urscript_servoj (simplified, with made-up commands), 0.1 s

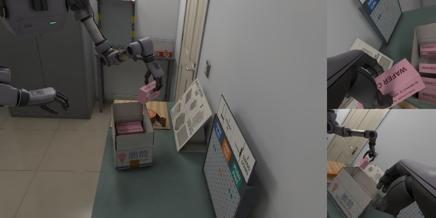R joints 33 14 90 81 -97 -57, 561 -153 1231, 5 49 -87, 10 86 50, 22, tips 15 28 125, 22 65 125, 5 66 125, -12 66 122, -32 67 109. L joints 18 18 106 13 -95 17, 522 369 1154, -14 -6 -99, -97 -21 15, 43, tips 15 -17 125, 23 -74 125, 5 -74 125, -12 -42 58, -28 -39 52. Torso joints 694. Base. Camera 1431 -469 1803, -58 61 -53, 68 73 8
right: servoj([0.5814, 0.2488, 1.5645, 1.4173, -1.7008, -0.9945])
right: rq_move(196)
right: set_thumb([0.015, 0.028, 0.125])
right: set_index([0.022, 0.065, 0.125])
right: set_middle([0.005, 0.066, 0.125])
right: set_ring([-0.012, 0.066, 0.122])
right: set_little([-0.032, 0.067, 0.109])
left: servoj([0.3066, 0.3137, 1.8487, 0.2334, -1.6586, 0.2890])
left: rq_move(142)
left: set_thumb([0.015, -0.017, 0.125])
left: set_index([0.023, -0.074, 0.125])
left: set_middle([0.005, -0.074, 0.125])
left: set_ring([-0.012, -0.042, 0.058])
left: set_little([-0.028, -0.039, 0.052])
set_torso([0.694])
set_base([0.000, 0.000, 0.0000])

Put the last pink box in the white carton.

right: servoj([0.5816, 0.2495, 1.5639, 1.4188, -1.7007, -0.9947])
right: rq_move(195)
right: set_thumb([0.015, 0.029, 0.125])
left: servoj([0.3932, 0.1549, 1.7627, 0.1809, -1.6298, 0.0791])
left: rq_move(181)
left: set_thumb([0.015, -0.023, 0.123])
left: set_index([0.023, -0.071, 0.125])
left: set_middle([0.005, -0.071, 0.125])
left: set_ring([-0.011, -0.041, 0.059])
left: set_little([-0.027, -0.039, 0.052])
set_base([0.000, 0.000, 0.0001])
